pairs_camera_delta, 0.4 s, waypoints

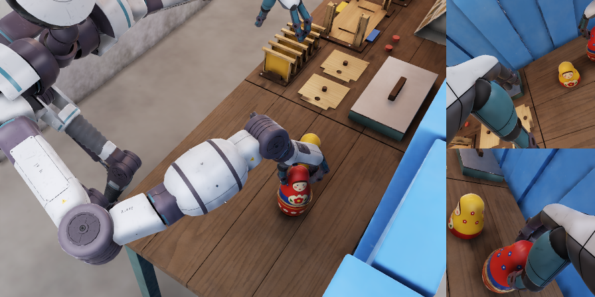R 210 79 1218, 1 63 77, 98 -16 12, 55, tips 21 18 153, 34 94 155, 9 93 155. L 174 -366 1345, 0 64 77, -88 -37 31, 119, tips 21 13 152, 30 -130 154, 6 -130 154. Camera 1135, 0 -64 -77

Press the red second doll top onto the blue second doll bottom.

R: position x=+0 y=+4 z=+3 rotation rx=+0.0 ry=+0.0 rz=+0.0 grip=-14 thumb thumb_x=+1 thumb_y=+0 thumb_z=+0 index index_x=+0 index_y=-1 index_z=+0 middle middle_x=+0 middle_y=-1 middle_z=+0 | L: position x=+0 y=+0 z=+0
